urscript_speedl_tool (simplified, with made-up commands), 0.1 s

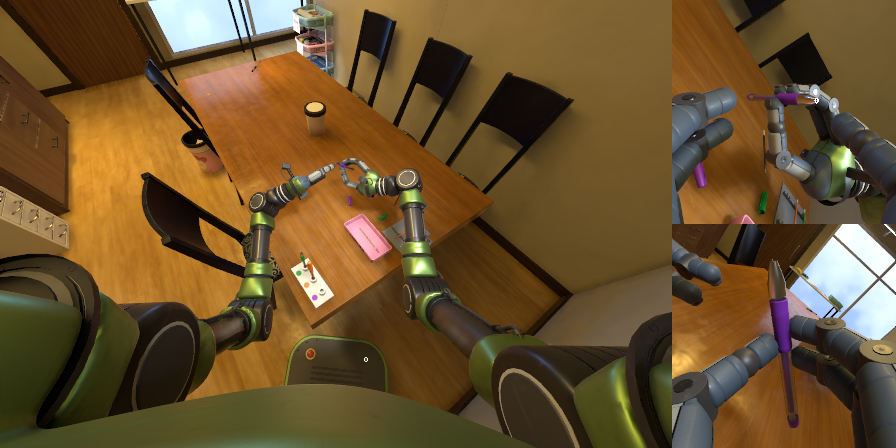R 33 564 607, -72 -3 69, 51 -70 50, 5, tips 0 -11 145, 12 11 146, -12 10 146. L -37 547 568, 73 8 67, 47 -78 -41, 65, tips 0 41 145, 12 -39 146, -12 -42 147. Base. Camera 741, 0 84 54, 100 0 0

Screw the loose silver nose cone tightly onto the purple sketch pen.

right: speedl(in_tool([-0.028, -0.070, 0.071, -0.19, -0.03, -0.72]), a=5)
right: rq_move(255)
right: set_thumb([0.000, 0.000, 0.000])
right: set_index([0.000, 0.000, 0.000])
right: set_middle([0.000, 0.000, 0.000])
left: speedl(in_tool([0.001, -0.026, -0.008, 0.18, -0.07, -0.37]), a=5)
left: rq_move(142)
left: set_thumb([0.000, -0.014, 0.000])
left: set_index([0.000, 0.014, 0.000])
left: set_middle([0.000, 0.014, 0.000])
set_base([0.000, 0.000, 0.00])
